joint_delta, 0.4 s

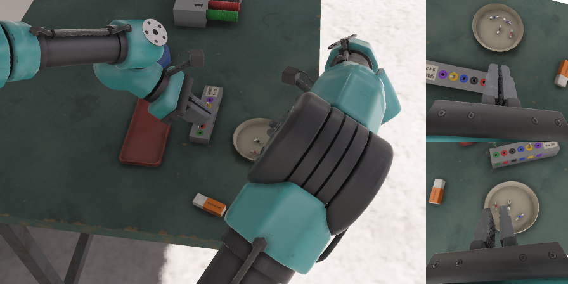R joints 19 46 71 31 72 62, 673 -382 77, 7 76 -65, 100 -7 3, 11. L joints -28 65 63 37 43 93, 697 -227 72, 2 -74 -67, -100 -1 -1, 4. Camera 68 -380 804, 61 13 -78, 17 -99 -3

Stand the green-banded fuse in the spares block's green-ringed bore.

R496514502446484510500 L500504501493497504496
